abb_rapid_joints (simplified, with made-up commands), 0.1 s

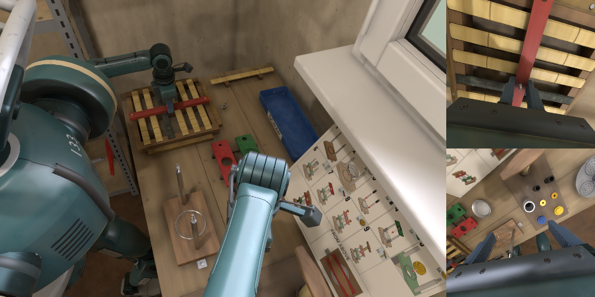R joints 118 17 -106 97 -64 80 -105, 416 -18 272, 0 0 -100, 0 -100 0, 110. L joints -51 41 53 117 60 -95 7, 171 533 45, 0 0 -100, 35 -94 0, 23. Torso joints 392. Base. Camera 364 -245 845, 0 60 -80, 100 2 1
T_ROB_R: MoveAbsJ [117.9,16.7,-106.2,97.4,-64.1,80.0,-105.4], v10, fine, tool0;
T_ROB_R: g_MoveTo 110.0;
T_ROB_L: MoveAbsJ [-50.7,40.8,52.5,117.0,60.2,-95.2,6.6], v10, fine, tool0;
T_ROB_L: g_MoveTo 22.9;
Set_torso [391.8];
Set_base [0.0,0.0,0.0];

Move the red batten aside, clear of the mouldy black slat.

T_ROB_L: MoveAbsJ [-50.9,41.1,54.4,118.1,61.4,-97.0,6.9], v80, fine, tool0;
T_ROB_L: g_MoveTo 0.4;
